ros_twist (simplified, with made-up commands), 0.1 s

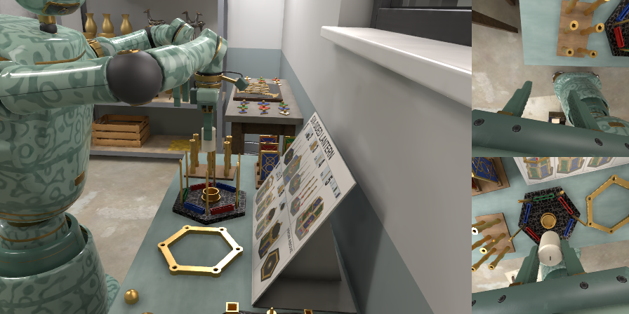R 522 -10 211, 0 0 -100, 3 -100 0, 35. L 401 276 222, 0 0 -100, -21 -98 0, 60. Base. Camera 623 -908 516, -3 92 -38, 100 4 3

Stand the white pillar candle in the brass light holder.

right_twist: {linear: {x: 0.002, y: 0.011, z: -0.195}, angular: {x: 0.00, y: 0.00, z: 0.00}}
right_gripper: {position: 0.032}
left_twist: {linear: {x: 0.000, y: 0.000, z: 0.000}, angular: {x: 0.00, y: 0.00, z: 0.00}}
left_gripper: {position: 0.060}
cmd_vel: {linear: {x: 0.000, y: 0.000}, angular: {z: 0.00}}
